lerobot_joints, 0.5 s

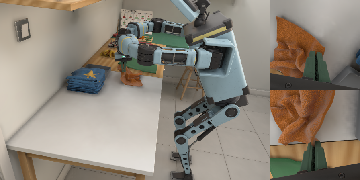R joints 122 20 -99 74 98 -87 -42, 578 -111 109, -9 -1 -100, 99 10 -9, 3. L joints 117 13 -90 73 93 -89 -12, 562 41 109, -9 -3 -100, 94 32 -10, 2. Torso joints 371. Base. Camera 334 1334 691, 9 -87 -49, -98 -15 9
{"right_j1.pos": 122.1, "right_j2.pos": 20.0, "right_j3.pos": -98.6, "right_j4.pos": 74.4, "right_j5.pos": 98.2, "right_j6.pos": -86.9, "right_j7.pos": -42.2, "right_grip.pos": 3, "left_j1.pos": 117.1, "left_j2.pos": 13.2, "left_j3.pos": -90.3, "left_j4.pos": 73.1, "left_j5.pos": 93.3, "left_j6.pos": -89.3, "left_j7.pos": -11.6, "left_grip.pos": 2, "t1.pos": 370.7, "forward.pos": 0.0, "left.pos": 0.0, "turn_left.pos": 0.0}

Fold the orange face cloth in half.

{"right_j1.pos": 129.3, "right_j2.pos": 23.9, "right_j3.pos": -95.9, "right_j4.pos": 84.6, "right_j5.pos": 101.2, "right_j6.pos": -90.4, "right_j7.pos": -32.7, "right_grip.pos": 0, "left_j1.pos": 124.0, "left_j2.pos": 18.7, "left_j3.pos": -88.1, "left_j4.pos": 82.8, "left_j5.pos": 96.1, "left_j6.pos": -94.9, "left_j7.pos": -16.0, "left_grip.pos": 0, "t1.pos": 372.0, "forward.pos": 0.1, "left.pos": 0.2, "turn_left.pos": 0.0}
